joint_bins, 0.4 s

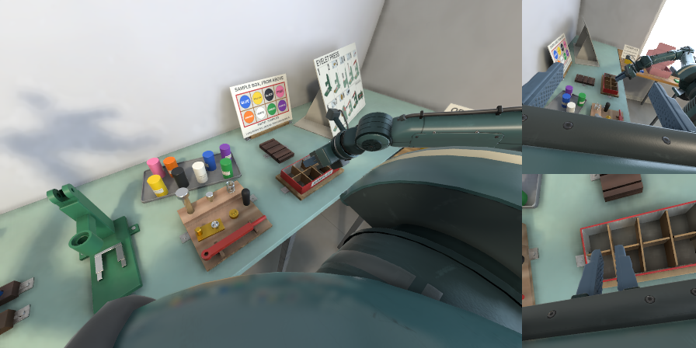R joints 64 115 -81 138 64 -39 -143, 343 -419 107, 61 1 -79, 0 -100 -1, 16. L joints 69 36 -22 81 -51 82 -38, 501 149 431, -2 -100 -7, -100 2 7, 110. Torso joints 395. Base. Head -36 45. Camera 95 -48 469, 57 -42 -70, -59 -81 0

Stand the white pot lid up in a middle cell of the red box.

133 83 143 136 93 77 192 110 128 128 128 128 128 128 128 255 128 128 128 128 128 128
